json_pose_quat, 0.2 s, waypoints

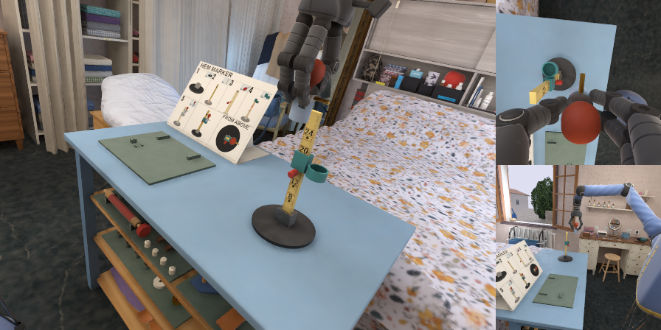R 805 -256 341, -2 0 -100, -92 -39 2, 27, tips 0 -26 176, 15 25 178, -15 22 177. Base. Camera 487 -648 422, 46 78 -43, 89 -43 18
{"arm": {"position": [0.805, -0.256, 0.341], "rotation": [0.005, 0.834, -0.552, -0.008], "gripper": 0.027, "thumb": [0.000, -0.026, 0.176], "index": [0.015, 0.025, 0.178], "middle": [-0.015, 0.022, 0.177]}, "base": [0.000, 0.000, 0.000]}

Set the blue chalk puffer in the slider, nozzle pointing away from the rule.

{"arm": {"position": [0.872, -0.264, 0.275], "rotation": [0.006, 0.848, -0.530, -0.005], "gripper": 0.013, "thumb": [0.000, -0.012, 0.171], "index": [0.015, 0.013, 0.174], "middle": [-0.015, 0.012, 0.174]}, "base": [0.000, 0.000, 0.001]}
